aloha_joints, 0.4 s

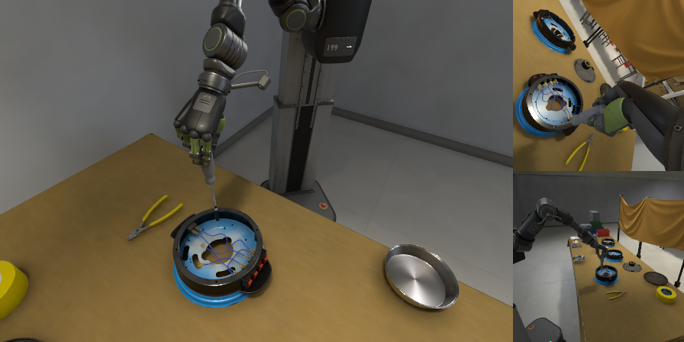R joints 158 34 -24 101 96 15 -120, 487 -452 260, -2 -14 -99, 88 -47 5, 18, tips 18 32 113, 25 65 113, 9 66 114, -12 41 61, -26 46 51. Torso joints 833. Camera 909 -435 579, -73 16 -66, 20 98 2
[2.765, 0.595, -0.421, 1.764, 1.674, 0.258, -2.100, 0.21, 0.018, 0.032, 0.113, 0.025, 0.065, 0.113, 0.009, 0.066, 0.114, -0.012, 0.041, 0.061, -0.026, 0.046, 0.051, 0.833]

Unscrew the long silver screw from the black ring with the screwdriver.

[2.754, 0.540, -0.413, 1.775, 1.695, 0.301, -2.018, 0.03, 0.023, 0.070, 0.092, 0.023, 0.046, 0.107, 0.006, 0.047, 0.106, -0.012, 0.041, 0.061, -0.026, 0.046, 0.050, 0.832]
